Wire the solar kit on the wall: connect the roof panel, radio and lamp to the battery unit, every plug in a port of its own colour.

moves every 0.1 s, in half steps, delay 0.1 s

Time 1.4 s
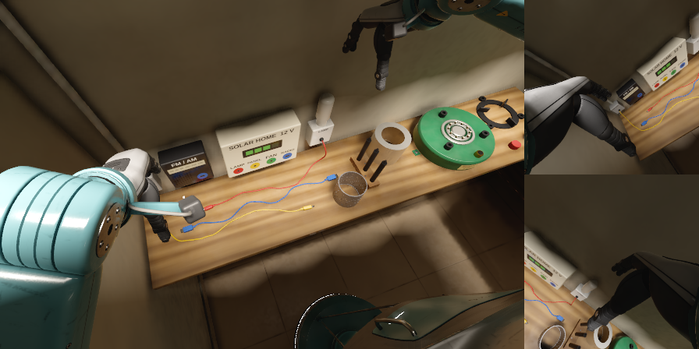C561 R547592361500600500466500594096t515488623i521606624m504606625e623569327 L457597293500600500534500406096t515512623i521394624m504394625e448593215

hold
B500495500
B500482500
B499470500
B499466500
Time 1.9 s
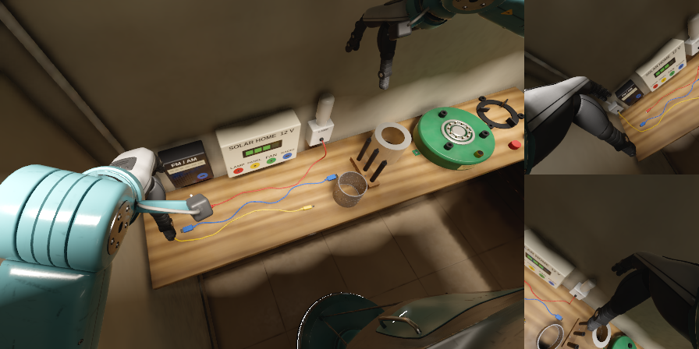C561 R551592362501600500466500594096t515488623i521606624m504606625e626569328 L460598295500600500534500406096t515512623i521394624m504394625e451593217

B499474500
B500489500
hold
hold
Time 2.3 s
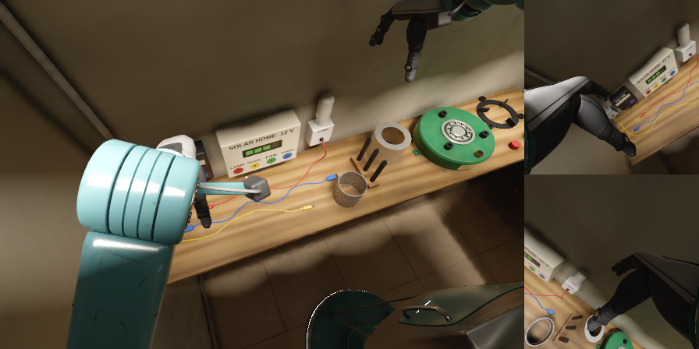C561 R560592366500600500466500594096t515488623i521606624m504606625e637569331 L470597298500600500534500406096t515512623i521394624m504394625e462593220

hold
hold
hold
hold
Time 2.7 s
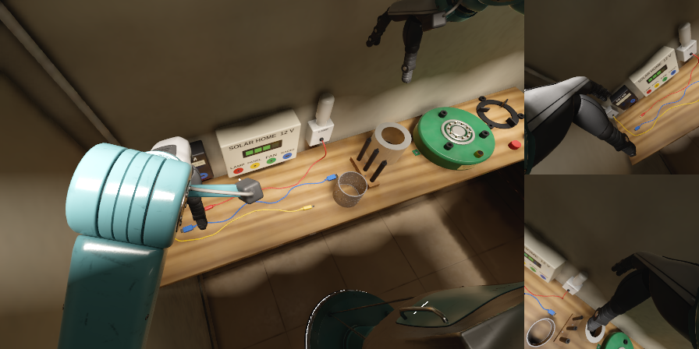C561 R560592366500600500466500594096t515488623i521606624m504606625e636569331 L470597298500600500534500406096t515512623i521394624m504394625e461593220

hold
hold
hold
hold
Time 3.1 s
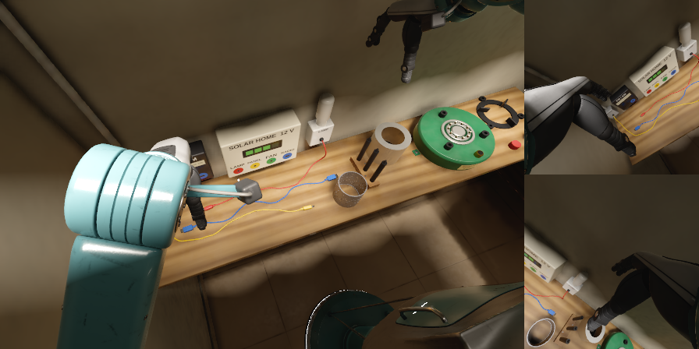C561 R560592366500600500466500594096t515488623i521606624m504606625e636569331 L470597298500600500534500406096t515512623i521394624m504394625e461593220

hold
L503504505500502502500
L506512512499504504500
L508522520499506506500e500516518
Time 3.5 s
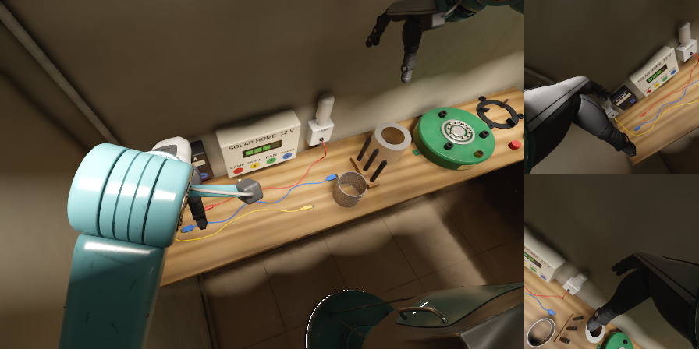C561 R560592366500600500466500594096t515488623i521606624m504606625e636569331 L470598299499600500533500406096t515512623i521394624m504394625e461594221

L512528527498508510500e500522529
L517538535495512511500e500528535
L520546537497514512500e503536540
L524554540498514510500e505548540
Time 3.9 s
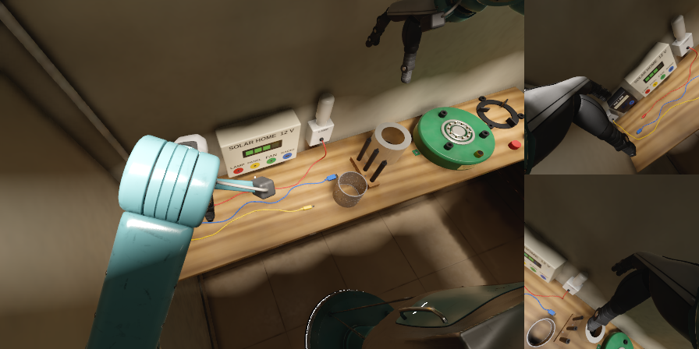C561 R560592366500600500466500594096t515488623i521606624m504606625e636569331 L473606305491600498525500403096t515512623i521394624m504394625e462600228

L526560539500514510500e510556539
L529566537500514508500e514566538
L531572534503512507500e519574533
L530578529503510505500e525584524
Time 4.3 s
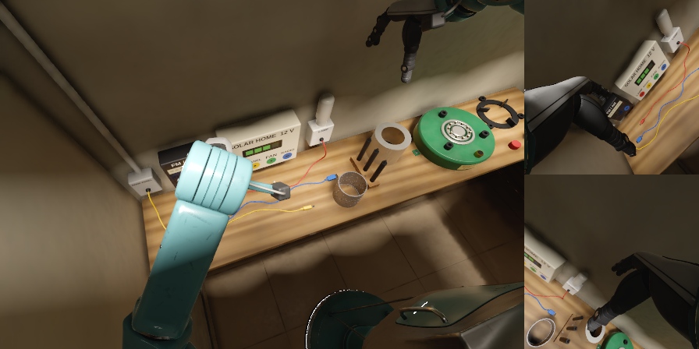C561 R560592366500600500466500594096t515488623i521606624m504606625e636569331 L479620313485599499516502401096t515512623i521394624m504394625e464613236

L528580521503508503500e531590515
L526580512504504501500e538592506
L522582503502500498500e542592497
L516580493503496497500e548590486
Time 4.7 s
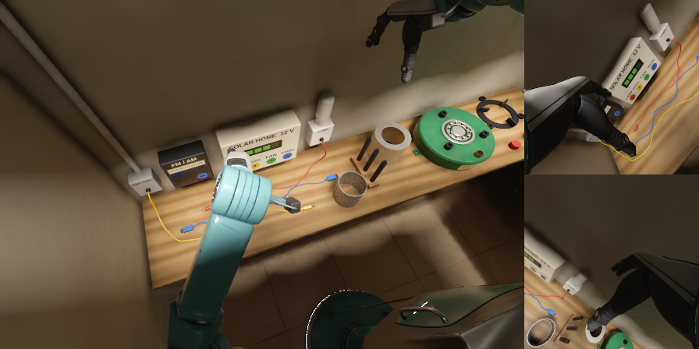C561 R560592366500600500466500594096t515488623i521606624m504606625e636569331 L484637316485599502512504401096t515512623i521394624m504394625e472633237

L510578484501494496500e550586476
L503574476498490498500e552576471
L500570471498488498500e550566468
L497564469497488497500e549556466
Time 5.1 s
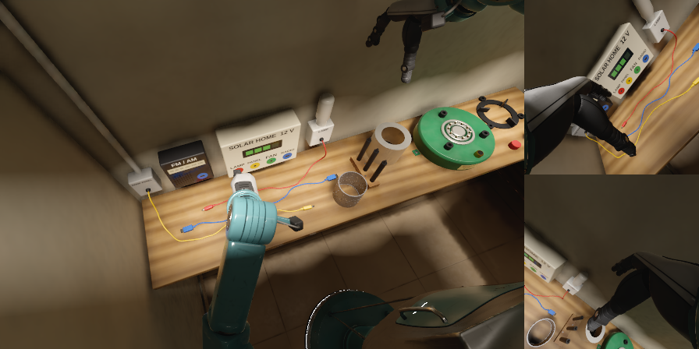C561 R560591366500600500466500594096t515488623i521606624m504606625e636569331 L485651313487599502518504402096t515512623i521394624m504394625e480646233

L495556466496488499500e544546467
L495546468496488499500e540536470
L496538470496490499500e532528474
L497526479496492499500e522518482
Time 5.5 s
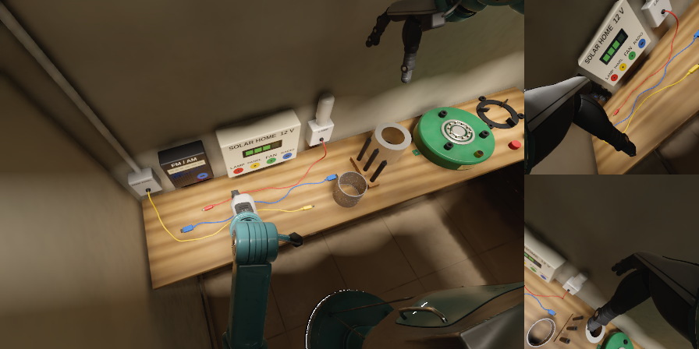C561 R560591366500600500466500594096t515488623i521606624m504606625e636569331 L484663305488599498527501404096t515512623i521394624m504394625e491657224

L497516487e512510490
L499506496498498502500e505502497
hold
L500500500500500500500
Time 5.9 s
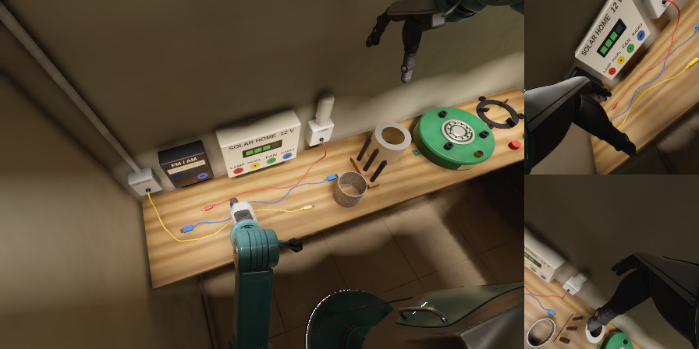C561 R560591366500600500466500594096t515488623i521606624m504606625e636569331 L484665303488599496529500404096t515512623i521394624m504394625e493659223

hold
L500500500
hold
R497502497497500503500
R487508493494500509500
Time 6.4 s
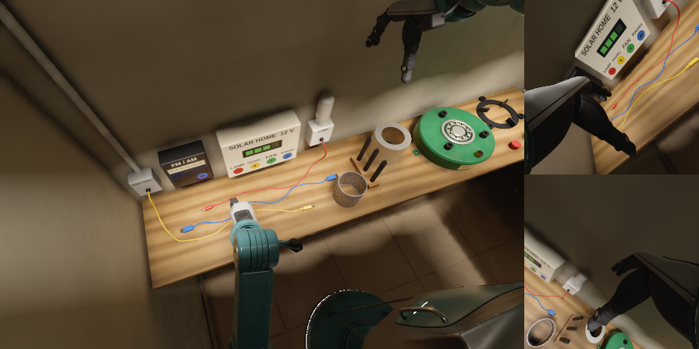C561 R560592366500600500466500594096t515488623i521606624m504606625e636569331 L484665303488599497529500404096t515512623i521394624m504394625e493659223

R478514487491500514500e505508503
R469520481485500521500e509508504
R463522473479502528500e506514508
R455524463472502535500e508520510
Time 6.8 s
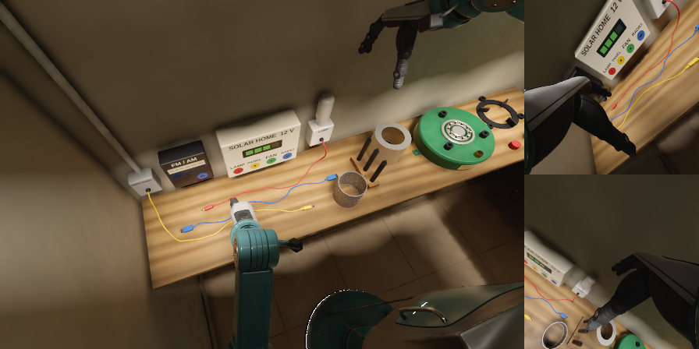C561 R554595362487599491466504594096t515488623i521606624m504606625e638572332 L484665303488599497529500404096t515512623i521394624m504394625e493659223

R449524454465504539500e514522509
R446522447455508543500e516524510
R446516439446510547500e516530512
R447508433436514549500e518536512
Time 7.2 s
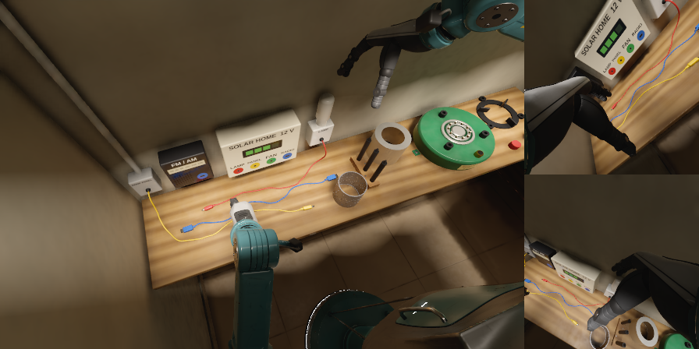C561 R542599351459585466467520592096t515488623i521606624m504606625e641577335 L484665303488599497529500404096t515512623i521394624m504394625e493659223

R452498430426518549500e524538512
R458486429415520549500e526536510
R465476437403524548500e526542510
R475466447391526545500e529544509
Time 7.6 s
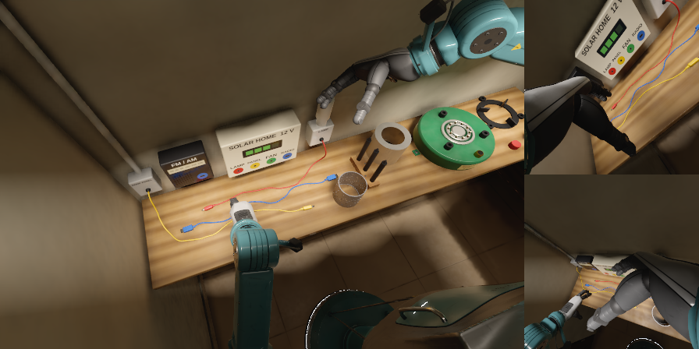C561 R531596335429536439464556575096t515488623i521606624m504606625e645585337 L484665303488599497529500404096t515512623i521394624m504394625e493659223

R484460464382528541500e525548508
R491450484375528538500e523546505
R500450502367528534500e524544503
R509454525363528533500e522542501
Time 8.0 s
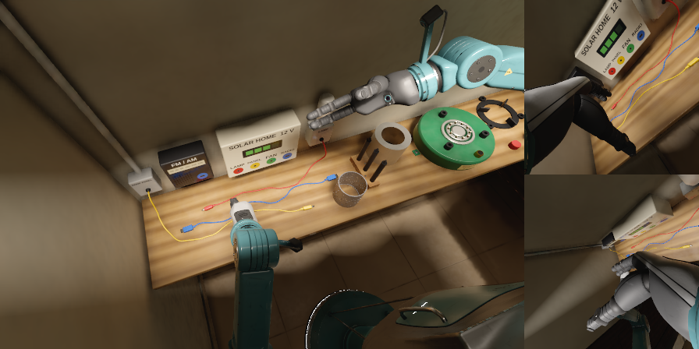C561 R527584329417463458452586517096t515488623i521606624m504606625e651594338 L484665303488599497529500404096t515512623i521394624m504394625e493659223

R517470545360526530500
R525492563356526529500
R531516573357526527500
R538540576359526528500e519544496
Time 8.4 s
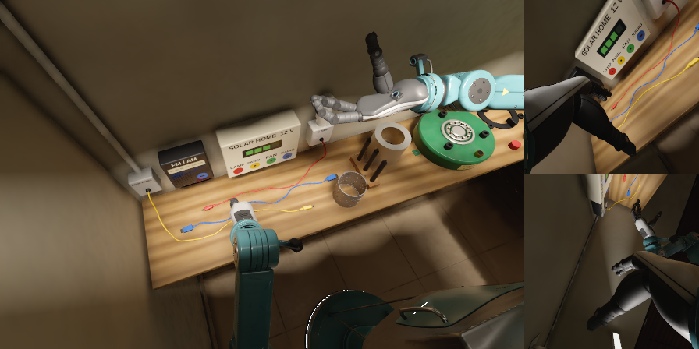C561 R532578343429438532432553450096t515488623i521606624m504606625e655602337 L484665303488599497529500404096t515512623i521394624m504394625e493659223

R545562576360528528500e518542494
R550584569362532529500e518538494
R554604553369534528500e518538492
R559622538375538525500e518536492
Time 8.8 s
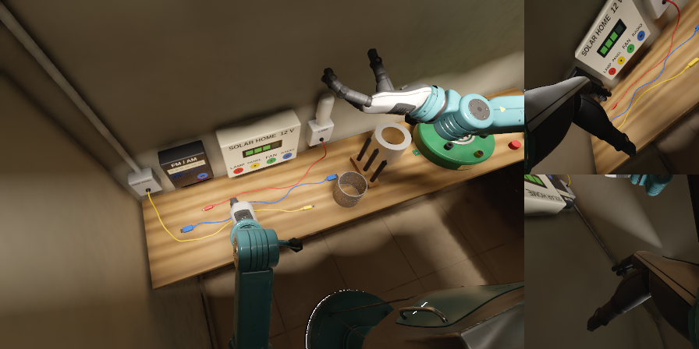C561 R543595360451490587416479450096t515488623i521606624m504606625e659611336 L484665303488599497529500404096t515512623i521394624m504394625e493659223

R567628523382542523500e517534489
R570630506391546519500e517532489
R574626490402550515500e514526491
R575620476411552511500e514522491
